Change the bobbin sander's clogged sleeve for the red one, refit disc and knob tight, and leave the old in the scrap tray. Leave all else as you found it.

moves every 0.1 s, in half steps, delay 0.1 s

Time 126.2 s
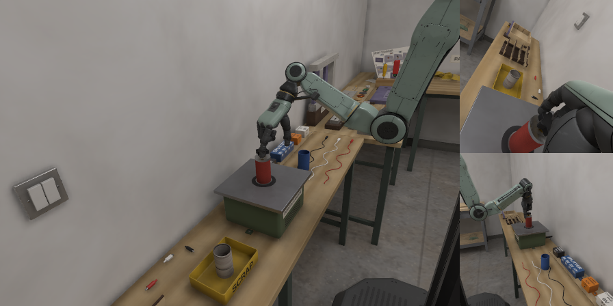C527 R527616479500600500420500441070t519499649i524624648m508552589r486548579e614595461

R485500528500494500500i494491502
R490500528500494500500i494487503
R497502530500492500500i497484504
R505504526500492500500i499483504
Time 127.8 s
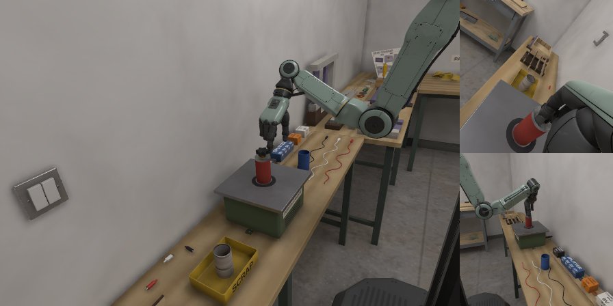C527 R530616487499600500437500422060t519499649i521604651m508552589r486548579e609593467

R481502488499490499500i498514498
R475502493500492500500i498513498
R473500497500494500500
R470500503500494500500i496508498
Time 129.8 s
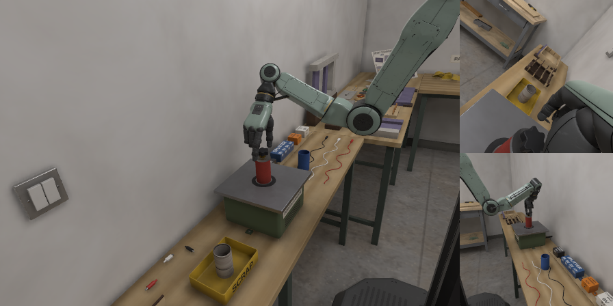C527 R516616476500600500448500415062t520500649i519611650m508552589r486548579e598590467

Rt500511500i500489500
Rt500511500i500489500
Rt500510500i500489500
Rt500509500i500489500
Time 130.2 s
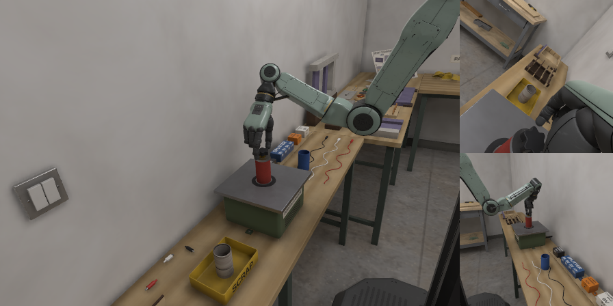C527 R516616475500600500448500415043t520513649i519598650m508552589r486548579e598590467

Rt500509500i500489500
Rt500509500i501489500
Rt500510500i501494500
Rt500510500i500499500
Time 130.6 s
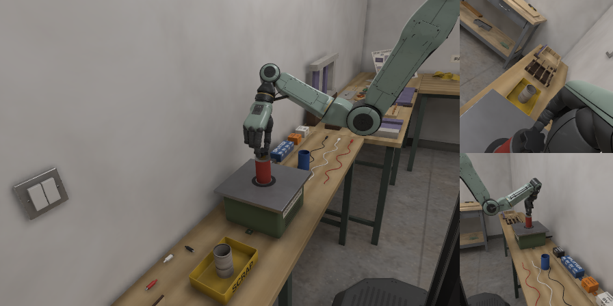C527 R516616475500600500448500415026t519524649i520585651m508552589r486548579e598590467

Rt500502499i500492498
Rt501517495i503475493m500500497r500501498
Rt503533488i507460485m500499496r500500496
Rt505541484i509454480
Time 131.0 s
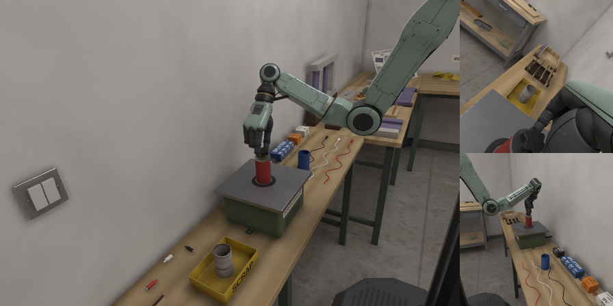C527 R516616475500600500448500415020t519529649i520584650m508552589r486548579e598590467

R501500501500506500500m500500496r500500497
R501500501500540500500t505543483i509454479m500500496r500500497
R503500500500576500500m500500496r500500497
R503500500501588501500m500500496r500501497
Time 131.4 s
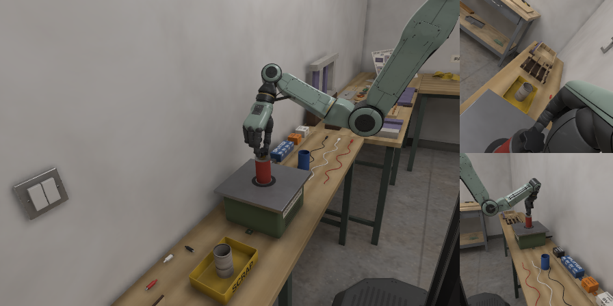C527 R516616475500600500437500422018t520530648i520582650m508552583r486548574e601591465

R501500499501586501500t505541483m500500496r500501497
R501500499500580500500t505540484i508455480m500500496r500501497
R500500500500576500500t506538485i508457482m500501497r500501497
R500500500503572500500t507537487i507458483
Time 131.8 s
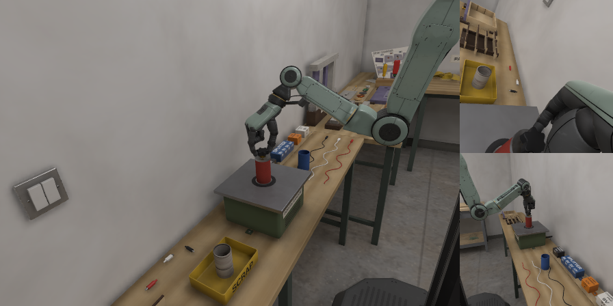C527 R516616475500600499403500475018t517530648i521583650m508552578r486549570e615596457

R503500500503550500500t507536487i506460484m500502499r500501498
Rt507535488m500501499r500502499
R501500501500504500500t507534488i506462485m500501499
Ri506462486
